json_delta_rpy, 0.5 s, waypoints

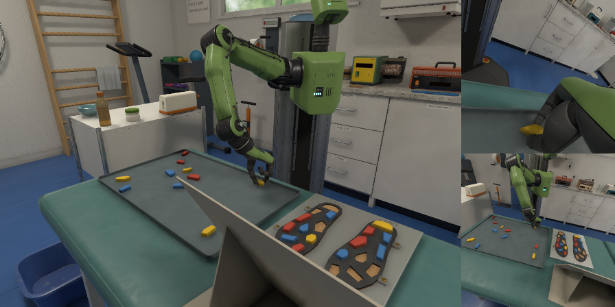R 390 -292 22, -1 1 -100, -17 99 1, 7, tips 15 31 124, 15 62 125, 6 44 71, -10 40 63. Base. Camera 1238 -443 452, -93 6 -36, 7 100 -2

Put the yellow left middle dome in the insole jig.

{"arm": {"position": {"x": 23.7, "y": -14.0, "z": 29.0}, "rotation": {"roll": 0.9, "pitch": 2.0, "yaw": -12.1}, "grip": 0.00, "thumb": {"thumb_x": 1.0, "thumb_y": 11.0, "thumb_z": -3.0}, "index": {"index_x": 1.3, "index_y": -9.4, "index_z": -2.7}, "middle": {"middle_x": 0.1, "middle_y": 0.1, "middle_z": -5.0}, "ring": {"ring_x": 0.0, "ring_y": 0.5, "ring_z": -4.3}}}
